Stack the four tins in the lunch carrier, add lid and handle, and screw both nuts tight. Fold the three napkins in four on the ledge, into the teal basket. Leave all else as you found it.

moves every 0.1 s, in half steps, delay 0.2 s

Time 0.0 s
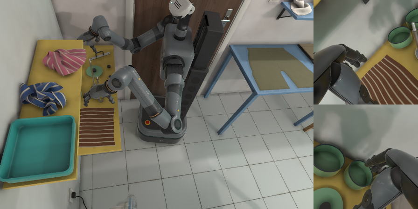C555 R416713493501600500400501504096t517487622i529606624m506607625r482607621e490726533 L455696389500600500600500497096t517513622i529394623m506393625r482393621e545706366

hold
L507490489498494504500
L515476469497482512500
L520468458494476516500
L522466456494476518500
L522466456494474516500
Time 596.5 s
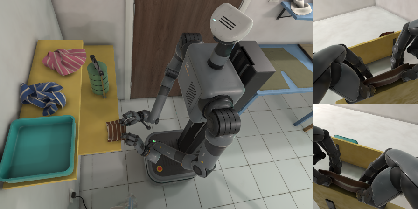C555 R483751387421501439499400500008t517531624i524555625m506556625r487540567e553712467 L487751368404500528500600499010t517469623i524444625m506440624r487460567e583713320

Rt500505500m500495500 Lt500495500i499506499m500505500
Rt500506500m500494500 Lt500495500i500506499m500505500
Rt500508499m500494499 Lt500495500m500505500
Rt501514495i499493497m500494496r500500499 Lt500493500m500506500
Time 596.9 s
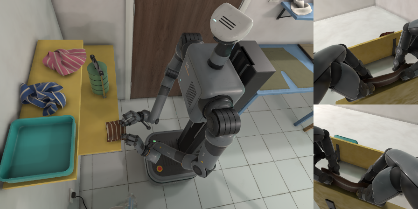C555 R483751387421501439499400500002t517533625i524550625m506552626r487540567e553712467 L487751368404500528500600500002t517466624i524449625m506446625r487460567e583713320

Rt503526490i499487494m500488492r500500497 Lt500497499m500506499
Rt504534485i499482492m500484490 Lt501484495i499507497m500506496r500500499
Rr500500497 Lt503472489i499513494m500511493r500500497
Rr500500497 L500500500t505464484i499517492m500515491
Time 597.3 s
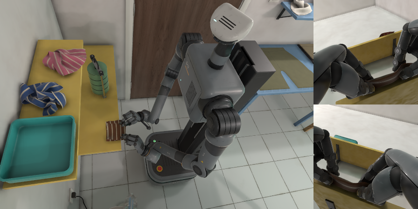C555 R483751387421500439499400500000t517535624i524550625m506550624r487541564e553712467 L487751368404500528500600500000t516467625i524451624m506450625r487460567e583713320

Rr500500497 Lm500514492r500500497
Rr500500497 Lr500500497
Rr500500497 Lr500500497
Lr500500497
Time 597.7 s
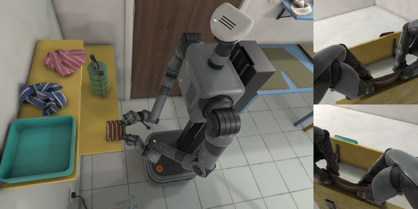C555 R483751387421500439499400500000t517534624i524549625m506549624r487541561e553712467 L487751368404500528500600500000t516465624i524450625m506451624r487460563e583713320

Rr500501498 Lr500500497e516504520
Rr500501498 Le530508543
Lr500499498e535508556
Rr500501499 L500500498r500499498e528504559
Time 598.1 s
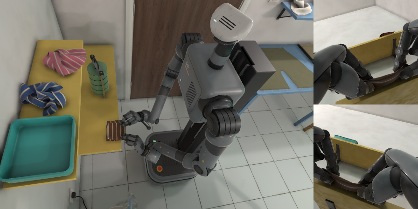C555 R483751387421501439499400500000t517534624i524549625m506549624r487541558e553712467 L487751368404500528500600500000t516465624i524450625m506451624r487460559e586714325

L500500498e522502558
Rr500501499 Lr500499499e516500560
L500502498e510500559
Lr500499499e504498559
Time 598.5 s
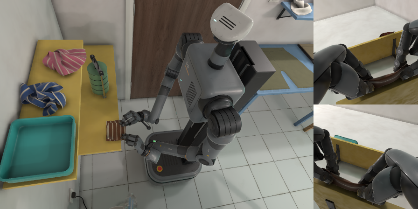C555 R483751387421500439499400500000t517534624i524549625m506549624r486542557e553712467 L487751368404500529500600499000t516465624i524450625m506451624r487459557e591714337

Re513504489 L500502500r500499499
Re537508474
Re548510463 L500500498
R500500498e546508458
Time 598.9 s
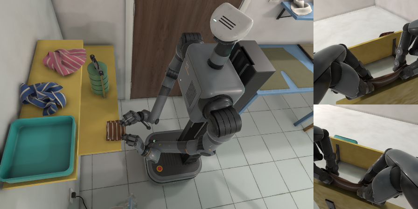C555 R483751387421500439499400500000t517534624i524549625m506549624r486543556e554713467 L487751368404500529500600499000t516465624i524450625m506451624r486457556e591714345

Re543506454
Re539506452
Re533504449
Re527502446
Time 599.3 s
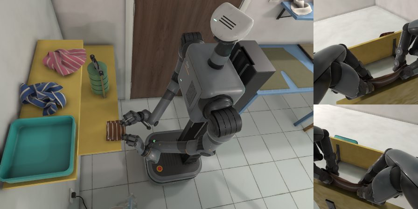C555 R483751387421501439499400500000t517534624i524549625m506549624r486543556e567714456 L487751368404500529500600500000t516465624i524450625m506451624r486457556e591714345

R498496500498500498500e526498458 L498496498500498496500
R498486500499500494500e532496479 L498486498501498492500
R496478500501500490500e536494498 L498480500503500490500
R498476500503500488500 L498478500503500488500
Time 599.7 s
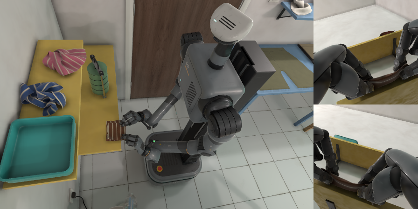C555 R483750387421502439497400500000t517534624i524549625m506549624r486543556e574714448 L486750368404503528503600500000t516465624i524450625m506451624r486457556e594714345

R496478500503500488500 L496478500501500486500
R492478499501500486500 L492478497501500486500
R490480499502500484500 L490480497504500484500
R490480499504502484500 L490480497504500482500
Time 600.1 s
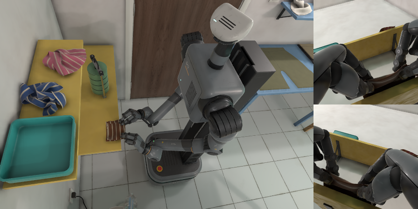C555 R482746387422510439489401498000t517534624i524549625m506549624r486543556e579713449 L486746368405510528511599501000t516465624i524450625m506451624r486457556e599712346

R490480497504502484500 L490480499504500484500
R490478497502500482500 L490480499502500484500
R488478499502500482500 L488480497504500482500
R486480499504500482500 L486480497504500480500
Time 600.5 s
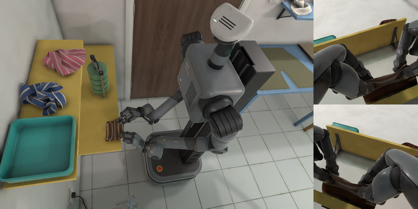C555 R480742386424522439475403496000t517534624i524549625m506548624r486543556e587711450 L483741367407522529525597504000t516465624i524450625m506451624r486457556e606710347

R484480498504500480500 L484478496504500480500
R482480496504500480500 L484480496502498480500
R482480496502500480500 L482480496502498482500
R482478498502500480500 L482480496504500480500
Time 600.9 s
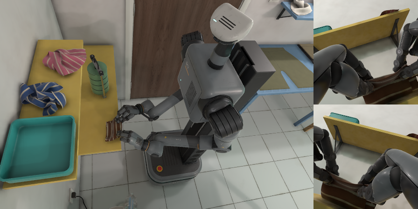C555 R476738386428535440462408493000t517534624i524549625m506548624r486543556e590709451 L480738367411535529539592507000t516465624i524450625m506451624r486457556e610709348

R482478498504500480500 L482480496504500480500
R482480496504500480500 L482480496504500480500
R482480496504500480500 L482478498504500480500
R482480496504500480500 L482478498504500480500
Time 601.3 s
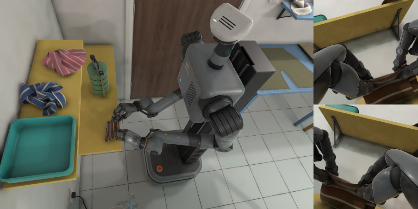C555 R473734385434547441448415491000t517534624i524549625m506548624r486543556e591709451 L476734366417547531551585510000t516464624i524450625m506451624r486457556e611708349

R482480496504500480500 L482480496502500480500
R482478496504500480500 L482480496502500480500
R482478496504500480500 L482480496504500480500
R484478496504500480500 L484478496504500480500
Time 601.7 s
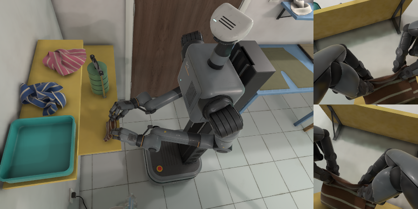C555 R469730384442558442436424488000t516534624i524549625m506548624r486543556e590709451 L472730365425558532564576511000t516464624i524450625m506451624r486457556e610709347

R486478497504500480500 L486476497504500480500
R486478497504500480500 L486476497502500480500
R486478497504500480500 L486476497502500480500
R486476495504500478500 L486478495504500478500
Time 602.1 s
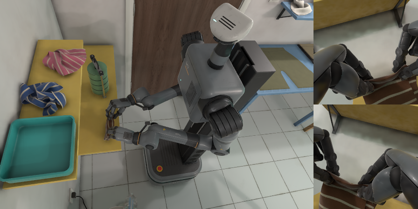C555 R466727383450566444427433486000t516534624i524549625m506548624r486543556e587710452 L470726364433566534573567514000t516464624i524450625m506451625r486457556e608710345

R484476494504500478500e461510512 L484478494504500478500e467510467
R484478494504500480500e449510525 L484476494504500480500e460510454
R488484497504500484500e457508524 L488480497504500484500e466508458
Re479504512 Le482504478
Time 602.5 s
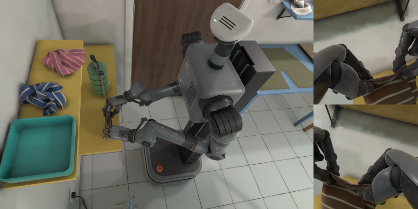C555 R463722382462576446417447484000t516534624i524549625m506548624r486543556e577713455 L467721363445576536583553515000t516464624i524450625m506451625r486457556e600713337

R500496500
hold
L500500500
hold
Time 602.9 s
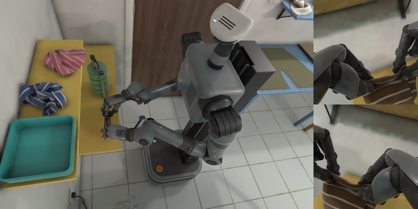C555 R463720382465577447415450484000t516534624i524549625m506548624r486543556e574713456 L466720363448577537585550516000t516464624i524450625m506451625r486457556e598713334

hold
hold
hold
hold
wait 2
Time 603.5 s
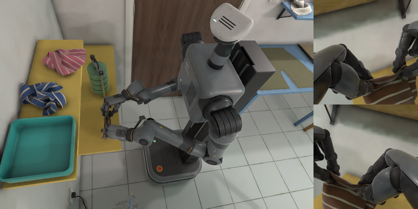C555 R463721382465577447415450484000t516534624i524549625m506548624r486543556e575713456 L466720363448577537585550516000t516464624i524450625m506451625r486457556e598713334

hold
R500500500
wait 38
L500498500
R500494500e500494500 L500494500e500494500
R500486500e500486500 L500486500e500486500
R500476500e500476500 L500476500e500476500
R500470500e500468500 L500468500e500468500
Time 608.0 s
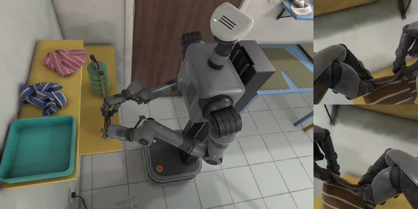C555 R462719382465577447415450484000t516534624i524549625m506548624r486543556e574712456 L466719363448577537585550516000t516464624i524450625m506451625r486457556e597712334

R500462500e500460500 L500462500e500460500
R500454500e500458500 L500454500e500458500
R500448500e498458500 L500448500e498458500
R500448500e498458500 L500448500e498458500
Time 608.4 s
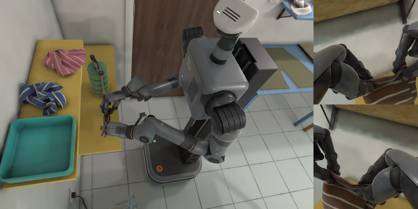C555 R462712382465577447415450484000t516534624i524549625m506548624r486543556e574707456 L466712363448577537585550516000t516464624i524450625m506450625r486457556e597706334

R500454500e498458500 L500454500e498458498
R500458500e500458500 L500458500e500458498
R500456500e500458500 L500458500e500458500
R502460500e500458500 L500462500e500458500
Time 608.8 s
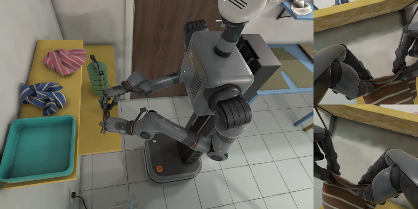C555 R462701382465577447415450484000t516534624i524549625m506548624r486543556e574695456 L466700363448577537585550516000t516464624i524450625m506450625r486457556e597695334

R502460500e500458500 L500460500e500458500
R500462500e500458500 L500460500e500458500
R500458500e500458500 L500456500e500458500
R500458502e500458500 L500458500e500458500
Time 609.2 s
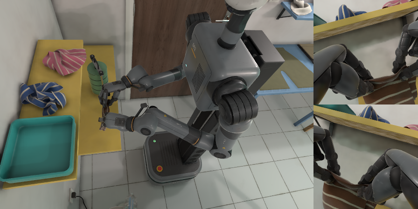C555 R463692382465577447415450484000t516534624i524549625m506548624r486543556e574686456 L466691363448577537585550516000t516464624i524450625m506450625r486457556e597686334

R500456500e500458500 L500458500e500458500
R500458500e500458500 L502460500e500458500
R500456500e500458500 L500456500e500458500
R500460500e500458500 L500458500e500458500
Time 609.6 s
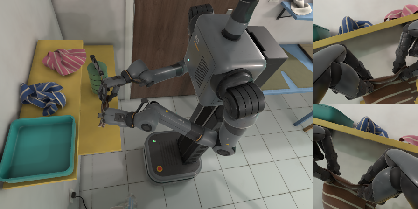C555 R462682382465577447415450484000t516534624i524549625m506548624r486543556e574677456 L466682363448577537585550516000t516464624i524450625m506450625r486457556e597677334

R500458500e500458500 L500456500e500458500
R500460500e500458500 L500460500e500458500
R500460500e500458500 L500460500e500458500
R500458500e500458500 L500458500e500458500
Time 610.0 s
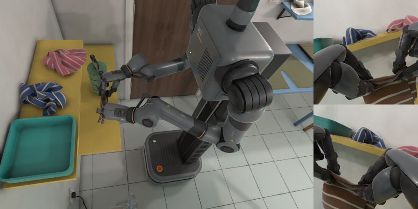C555 R462674382465577447415450484000t516534624i524549625m506548624r486543556e574668456 L466673363448577537585550516000t516464624i524450625m506450625r486457556e597668334

R500458500e500458500 L500458500e500458500
R500458500e500458500 L500458500e500458500
R500456500e500458500 L500458500e500458500
R500458500e500458500 L500460500e500458500
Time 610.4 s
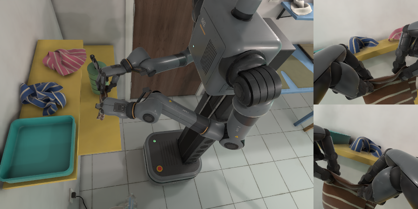C555 R462664382465577447415450484000t516534624i524549625m506548624r486543556e574659456 L466664363448577537585550516000t516464624i524450625m506450625r486457556e597659334

R500458500e500458500 L500458500e500458500
R500458500e500458500 L502458500e500458500
R500460500e500458500 L502460500e500458500
R500466500e502458500 L500466500e502458500
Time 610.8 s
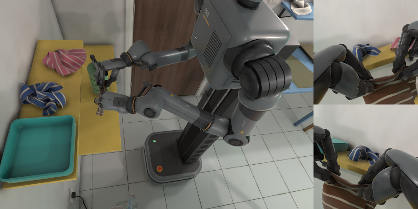C555 R462655382465577447415450484000t516534624i524549625m506548624r486543556e574650456 L466655363448577537585550516000t516464624i524450625m506450625r486457556e597649334

R500476500e504462500 L500474500e502462502
R500484500e502476500 L500484498e502476502
Re502490500 L500492498e500490500
L500496500e498500500
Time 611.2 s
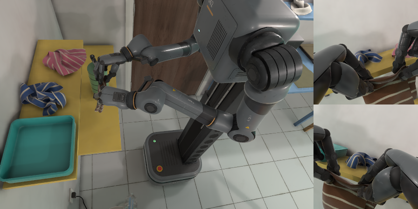C555 R462650382465577447415450484000t516534624i524549625m506548624r486543556e574642456 L466649363448577537585550516000t516464624i524450625m506450625r486457556e598642334

R500498500 Le498502500
hold
hold
hold
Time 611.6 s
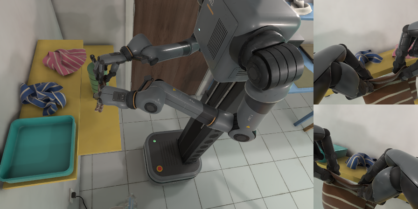C555 R462650382465577447415450484000t516534624i524549625m506548624r486543556e574642456 L466649363448577537585550516000t516464624i524450625m506450625r486457556e598642334

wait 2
R503478494500502498500e489500507 L503478492500500498500e494498477
R505456486e477502514 L505456486e489498465
R508446483500500496500e466502515 L508448483500500498500e487498467
R508446483502500496500e460502516 L508448483500500496500
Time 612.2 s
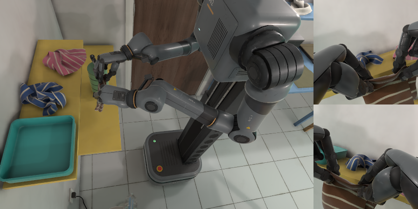C555 R463645381465577447414451485000t516534624i524549625m506548624r486543556e572642457 L467644362449578537586549516000t516464624i524450625m506450625r486457556e597642331

R508448485e456502518 L506448484
R506450482500500496500e454502514 L506448482498500496500
R505452472e448502501 L507450475500500496500
R506452462500500496500e438500494 L506450464500500496500
